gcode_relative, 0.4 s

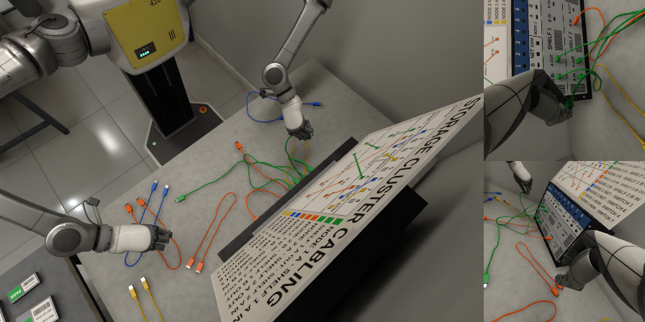R 620 -351 193, 13 22 -97, 66 71 25, 14, tips 15 29 134, 17 72 136, 7 47 80, -11 44 71. L 653 221 167, 49 51 -71, -72 70 0, 3, tips 16 -38 134, 17 -65 136, 7 -49 68, -11 -46 60. Base. Camera 830 -220 941, -29 24 -93, 65 76 -1

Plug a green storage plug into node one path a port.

T2 G91 G1 X25.9 Y-54.6 Z38.9 A-0.1 B0.0 C-29.2 S0.0
T2 M100 (thumb) 0.2 1.0 0.7
